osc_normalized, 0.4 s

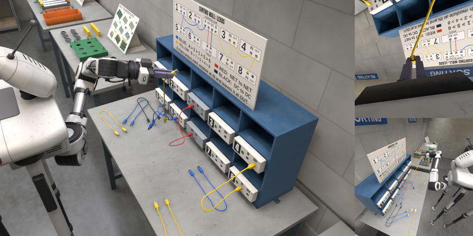R 639 -114 605, 94 -24 -26, 24 97 -1, 11. Base. Camera 175 -976 1173, 39 68 -62, 87 -50 0

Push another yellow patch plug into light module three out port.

[0.042, -0.069, 0.228, -0.016, -0.093, 0.088, 1.00, 0.000, 0.000, 0.000]
